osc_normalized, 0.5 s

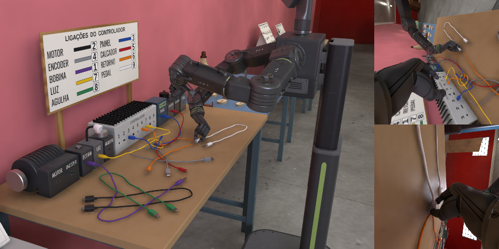R 425 148 12, 15 70 -70, -97 24 3, 0, tips 12 32 104, 14 52 107, 6 37 57, -8 34 51, -18 34 46. L 450 370 242, 57 -5 -82, 9 100 0, 18, tips 12 -18 104, 13 -60 106, 6 -37 62, -8 -34 55, -18 -33 50. Base. Camera -146 1685 652, 35 -88 -33, -92 -38 2

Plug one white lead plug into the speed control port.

[-0.009, 0.007, 0.035, 0.014, 0.020, 0.003, 0.99, 0.000, 0.000, 0.000, 0.000, 0.000, 0.000, 0.000, 0.000, -0.009, 0.001, 0.006, -0.013, -0.002, 0.009, -0.018, 0.004, 0.000, -0.002, 0.000, 0.000, 0.000, 0.57, 0.000, 0.000, 0.000, 0.000, 0.000, 0.000, 0.000, 0.000, 0.000, 0.000, 0.000, 0.000, 0.000, 0.000, 0.000, 0.000, 0.000, 0.000]
